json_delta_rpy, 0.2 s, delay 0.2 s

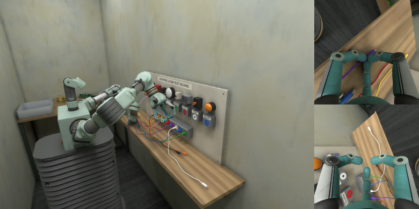R 444 -476 284, 30 -51 -81, -41 70 -59, 22, tips 0 -19 133, 16 9 133, -16 10 132. L 460 189 6, 3 59 -81, 4 81 59, 6, tips 0 12 130, 10 -3 132, -10 -4 132. Base. Camera 4 -1182 640, 44 84 -31, 88 -48 -4

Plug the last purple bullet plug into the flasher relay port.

{"right": {"position": {"x": 0.3, "y": 0.4, "z": 0.1}}, "left": {"position": {"x": 0.4, "y": -0.4, "z": 16.4}, "grip": 0.00, "middle": {"middle_x": 0.8, "middle_y": 1.1, "middle_z": -0.5}}}
